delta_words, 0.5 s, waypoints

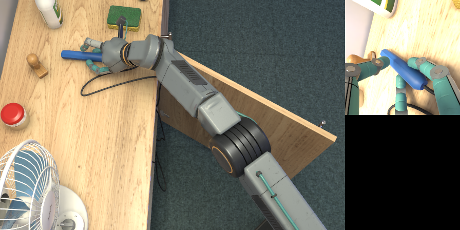R -232 1022 592, -75 58 32, 53 82 -22, 31, tips 0 -32 146, 19 8 150, -18 7 150. Camera 1779, 0 93 37, 100 0 0

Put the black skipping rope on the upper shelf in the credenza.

R right 50 up 43 near 24 cw 1 close 15t500500500i489497496m513499496
